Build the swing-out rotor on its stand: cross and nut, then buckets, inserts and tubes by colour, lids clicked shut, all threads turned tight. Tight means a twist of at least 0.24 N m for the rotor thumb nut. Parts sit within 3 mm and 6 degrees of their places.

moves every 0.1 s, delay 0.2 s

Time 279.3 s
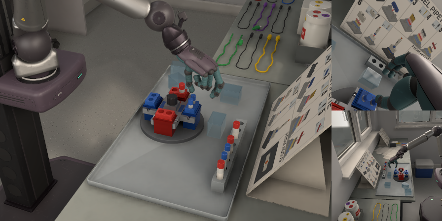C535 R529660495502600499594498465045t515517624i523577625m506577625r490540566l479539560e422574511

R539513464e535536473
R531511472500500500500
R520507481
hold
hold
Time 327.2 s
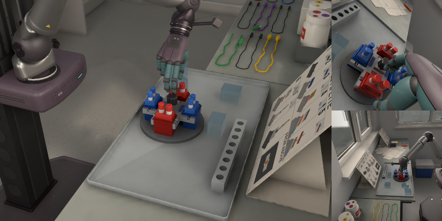C535 R507667522496600497464495407068t515505624i524588626m507588625r490541564l478540558e442580520

R499485502500499500500r500499501l501500501
R499480510500498499500r500499501
R500480520501497499500
R501487535501496499500e504498511
R503496548501496499500e513504513
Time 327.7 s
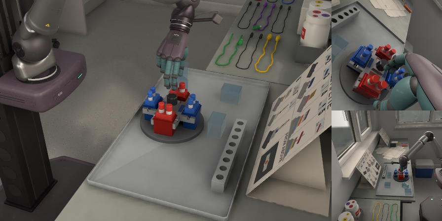C535 R508662523496600497466496406068t515505624i524588626m507589625r490540566l479539559e441578522

R504504558501495499500e520508516
R504507564501495499500
R504508566502494498500e521505531
R503508566502494498500e520505534
R503509565502494498500e518505538
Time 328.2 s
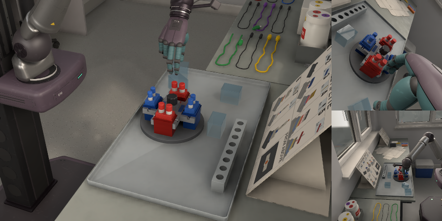C535 R510662544498600498472497404068t515505624i524588626m507589625r490540566l479539559e448580529

R503511562502495499500e518508539
R503518553501496499500e519511533
R502524541501497499500
R501527525
R500524512
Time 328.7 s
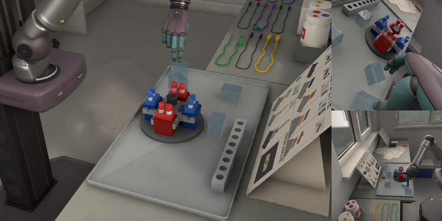C535 R512667570500600499479499402068t515505624i524588626m507589625r490540566l479539559e456584543

R499516504
hold
hold
hold
R499499499
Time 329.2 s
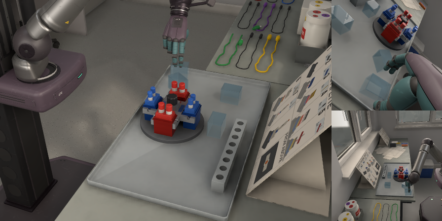C535 R512675574500600500480500402068t515505624i524588626m507589625r490540566l479539559e459586545

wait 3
R499499499
hold
hold
R499505499t500513500i500489500m500488500
R499512499
R498521499t500512500i500489500m500488500
R499524499t500510500i500488500m500487500
Rt500509500i500489500m500494500
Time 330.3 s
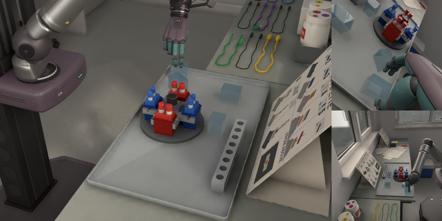C535 R512677574500600500480500402048t515516624i524578626m507578626r490540566l479539559e460587545

R499506500t500504500i500494500m500494500e505505498
Rt501507499i499496499m499496498
Rt503524493i498488496m499488495r500500498l500500498
Rt504539485i497480493m499480491r500500497
Rt505542483i497478493m499478491l501500497
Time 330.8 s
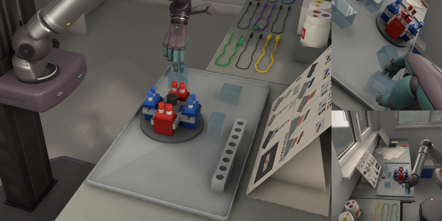C535 R512682574500600500480500402037t515520625i524572626m506572626r490540566l479539559e462589545

Rt505543482i497476492m499477491r500500497
R498499499r500500497l501501498
R498492499500498500500l500500498
R498482498500495500500i498476493r500500497l500500498
R497470494500489500500
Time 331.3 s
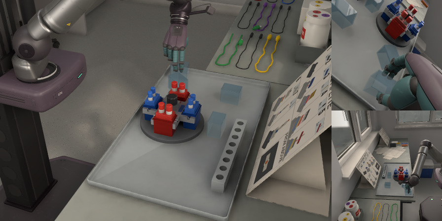C535 R512682574500600500480500402034t515522624i523571625m506571625r490540561l479540555e461589545

R495462488500483500500t504541483i498477493m500478491r500501497l500501498
R492462480500478500500t504539484i497478493m499479492l500501498
R490465472500476500500t503537486i497479494m499480493r500501498e458470478
R488472466500475500500t503535487i498481494m499481493l500501498e453471475
R486478461500475500500t503534488m500482493r499501499e449472476
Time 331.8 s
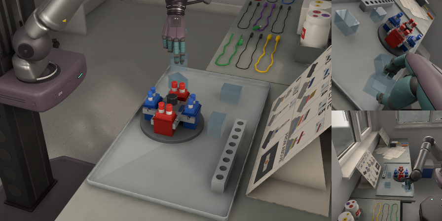C535 R511670570500600500500500400034t515521624i524571626m506571625r490541558l479541552e450579541

R485483459499475500500l500501499
R484485458499475500500i497482495r499501499
R485485457500475500500t503533489r500501499
R484485457500475500500
R484485457500475500500
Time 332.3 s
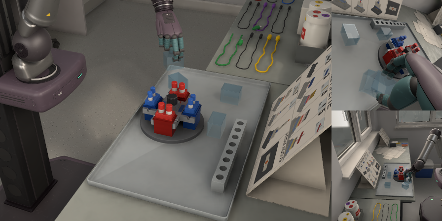C535 R505662554500600500535500406035t514521624i524570625m507571625r490542556l478542551e427568534

R484485457500475500500t504535488
R484486458500475500500
R484486457500475500500
R485486458500475499500
R486485457499475499500
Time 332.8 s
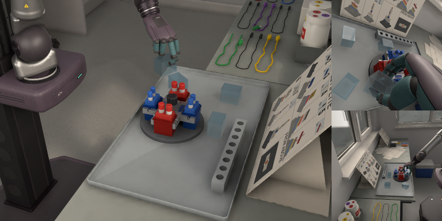C535 R499656537499600501565501424035t515521624i523571625m507571625r490543556l478542551e400561546

R487484456499475498500
R487484456499475499500e487502511
R487488458499476499500e493501498
R488494463500479499500
R490505472500486499500
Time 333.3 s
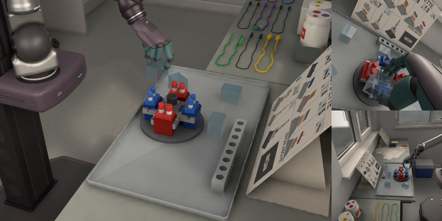C535 R493650520499600501587501451035t515521624i523571625m507571625r490543556l478542551e392561557

R494513483
R496513492499497500500
hold
R499502499
hold
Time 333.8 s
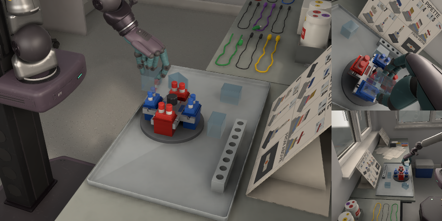C535 R490653511500600500594500465035t515521624i523571625m507571625r490543556l478542551e394561554

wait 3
R500500500
hold
hold
R499500500
hold
hold
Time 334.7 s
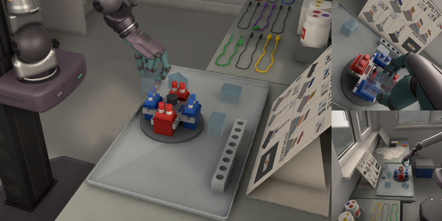C535 R490653511500600500594500466035t515521624i523571625m507571625r490543556l478542551e394561554

R500504500502500500500
R500508500503500499500
R500516500
R499522500
R499524500
R499522500
R499518500
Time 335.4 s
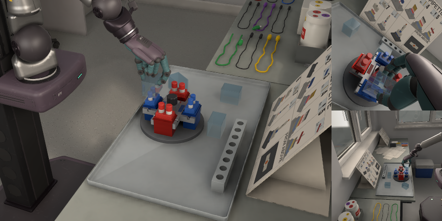C535 R491659511501600502594500466035t515521624i523571625m507571625r490543556l478542551e397561551

R499514500
R499512500
R498512501
R497513501
R496515501t503536487i498481495m499481493
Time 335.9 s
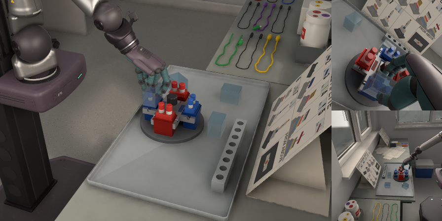C535 R491665511501600502594500466035t515521624i523571625m507571625r490543556l478542551e400561548

R496515501t504538486i498479494m499480493
R496514501t505541484i498477493m499479492
Rt505543483m499478492
Rm498478491
Rt505543482
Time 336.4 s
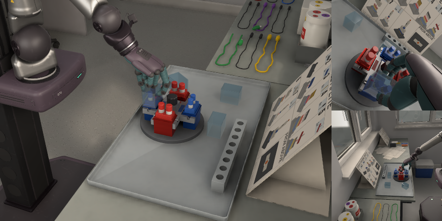C535 R490666511503600501594498465034t515521624i524570625m507570625r490543556l478542551e400561547

hold
R497511501
R498506500
R499501500
R500496500
R500493500
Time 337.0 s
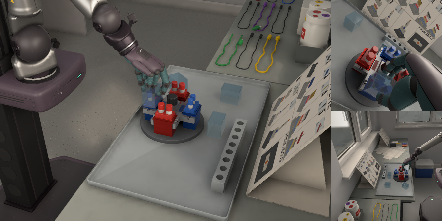C535 R491666511502600502594499466034t515521624i524570625m505570624r490543556l478542551e400561548

Rt505542484i497478493m500479492
Rt504540484i497479493m500480492
Rt504539486i497480494
Rt504537487m500481493
Ri498481494m500482493
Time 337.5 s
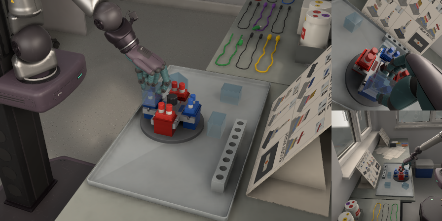C535 R491664511501600502594500466035t515520624i524570625m506570625r490543556l478542551e399561548

Rt503528492i499486496m500486495
R500502500501500500500t501510498i499495499m499495498
R500504500t500499500i499501500m499501500
R500504500t500497500i499503500m499503500
Rt500496500i500505500m500505500
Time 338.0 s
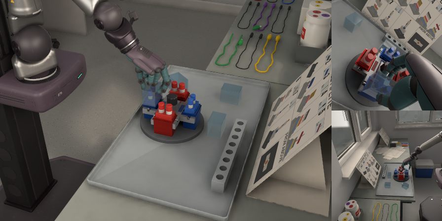C535 R491665511501600503594500466037t515519624i523571625m506571625r490543556l478542551e400561548

R499501500t500486500i500517500m500517500r500500503l500498504
R499499500t500486500r500499504l500499503
R499492500t500490500r500498507l501498506
R500484500500499500500t500497500r500499504
R501479505500495500500t500501500r500501504l500500503
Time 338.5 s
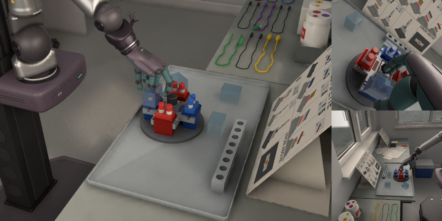C535 R491665512501600503594500466068t515504624i523588626m506588625r490541560l478540554e400561548

R504479511500490500500r500500502l500500502
R508486520499485500500r500500502l500500502
R512495528499481500500
R515501533499478500500r500499501
R516503535500477500500r500499501l501500501
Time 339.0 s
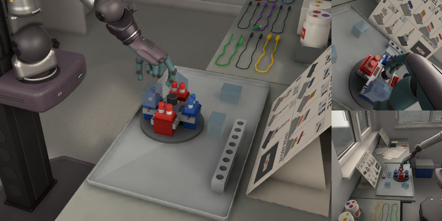C535 R493659517500600502598500479068t514505624i523589626m506589625r490541565l478539559e397561550

R516504536500477500500
R516504536500477499500r500500501
R516504536500477499500
R515504536500477499500
R515504536499477499500
